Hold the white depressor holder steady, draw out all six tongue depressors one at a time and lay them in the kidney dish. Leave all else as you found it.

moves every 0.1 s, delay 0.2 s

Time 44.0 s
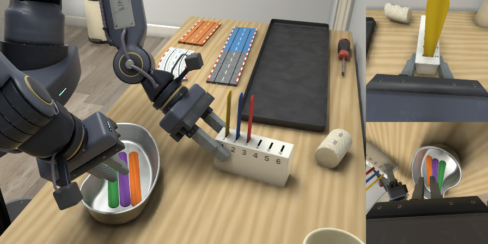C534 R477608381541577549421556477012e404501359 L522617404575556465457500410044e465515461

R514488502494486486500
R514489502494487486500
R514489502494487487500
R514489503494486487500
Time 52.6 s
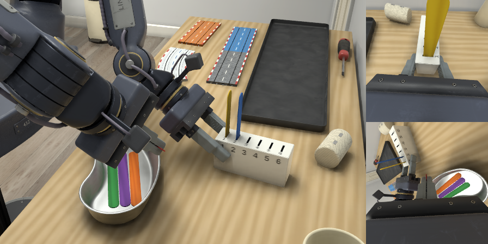C534 R489598380545576547442565451000e405500360 L522617404575556465457500410044e465515461

R487508502507514513500
R486509503507514512500
R487509503508514512500
R486510502508514513500
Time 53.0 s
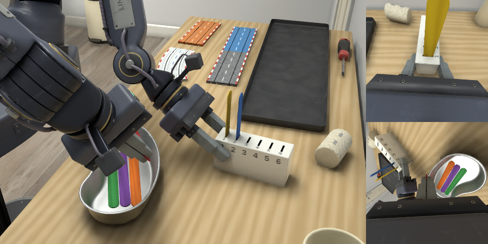C534 R484602381541579546423557472000e406499362 L522617404575556465457500410044e465515461

R486511502507513512500
R487513502506510510500
R490514501504507506500
R494509501502504503500
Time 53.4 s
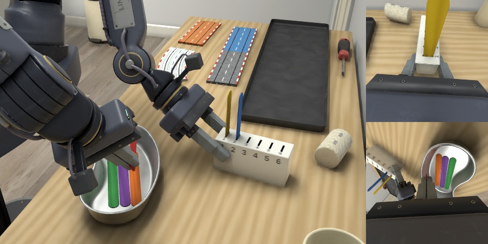C534 R479607381536580548411545493000e408500362 L522617404575556465457500410044e465515461

hold
R499500501
hold
R500502501
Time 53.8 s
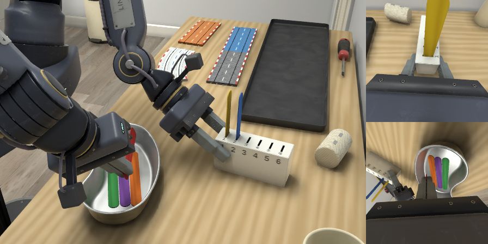C534 R477609381536580548410542497000e408501361 L522617404575556465457500410044e465515461

R500512501
R500523501
R499524501
R499519501
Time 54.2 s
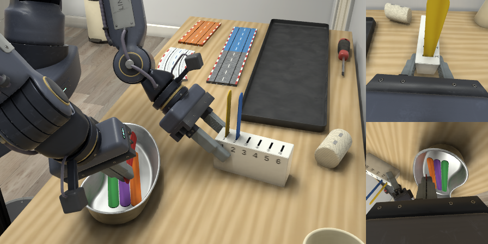C534 R478614381536580548409542497000e411504358 L522617404575556465457500410044e465515461

R499511501
R499505501500500500512
hold
hold
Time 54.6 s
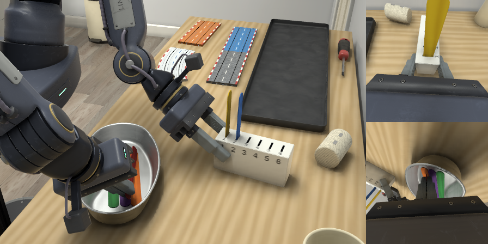C534 R478620381536580548410542497000e414507355 L522617404575556465457500410044e465515461

R500500501
hold
hold
hold
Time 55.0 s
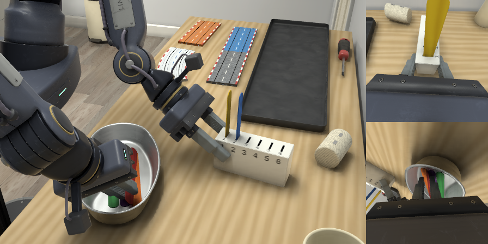C534 R478620381536580548410542497012e414508355 L522617404575556465457500410044e465515461

R499499501
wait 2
R501487501499499499500
R504476501499498498500
R507472502497493494500
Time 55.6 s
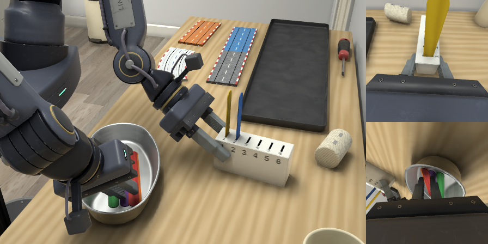C534 R478619381536580548410543496012e413507356 L522617404575556465457500410044e465515461

R509477502495489489500
R509482502494487487500
R509485501494486486500
R510488502494486486500
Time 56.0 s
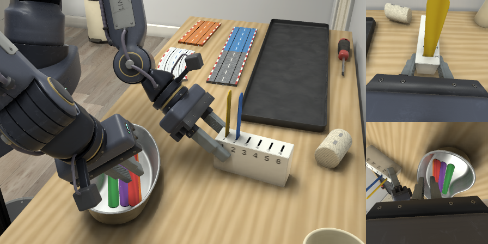C534 R481609381540578548417553482012e409502358 L522617404575556465457500410044e465515461

R510488502495487486500
R510488502494487487500
R510488502494486487500
R511489503494486486500
